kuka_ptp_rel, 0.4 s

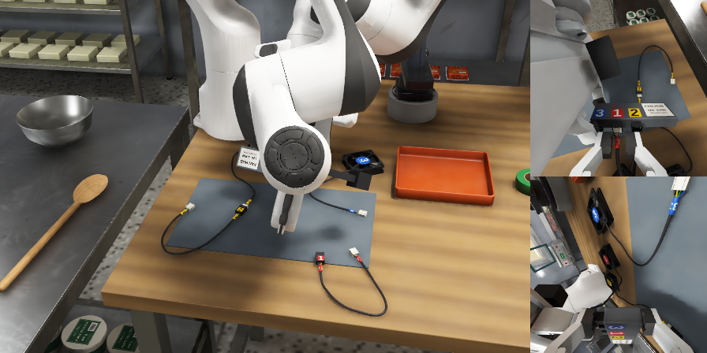R joints -9 25 27 135 4 75 -60, 345 -217 83, -81 -3 -59, 58 -22 -79, 46. L joints 57 31 14 114 -83 34 118, 303 -236 117, 59 -23 -78, -36 -93 1, 13. Camera 1152 -169 614, -82 -11 -56, -10 99 -4

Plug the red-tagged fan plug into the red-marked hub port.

R: PTP_REL {A1 0.06, A2 -0.07, A3 0.03, A4 0.11, A5 -0.02, A6 -0.31, A7 0.07}
R: GRIP(36.6)
L: PTP_REL {A1 -0.25, A2 -2.22, A3 0.81, A4 1.14, A5 2.06, A6 0.49, A7 -1.71}
L: GRIP(13.5)
